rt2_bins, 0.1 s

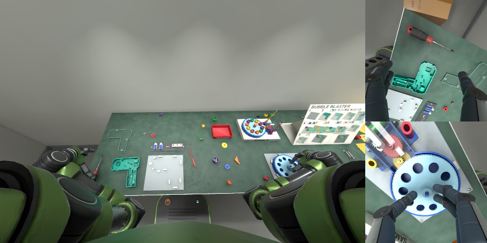R 313 -660 811, -5 3 -100, -85 53 6, 31, tips 0 -27 146, 12 22 147, -12 21 146. L 298 480 914, 1 0 -100, 94 34 1, 126, tips 0 75 145, 12 -74 147, -12 -74 147. Base. Head 0 54. Camera 105 -1 1565, 58 0 -81, 0 -100 0

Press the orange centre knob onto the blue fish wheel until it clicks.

0 126 122 138 128 128 124 188 128 130 128 128 128 128 128 128 128 128 128 128 128 128 128 0 128 128 128 128 128 128 128 128 128 128 128 128 128 128
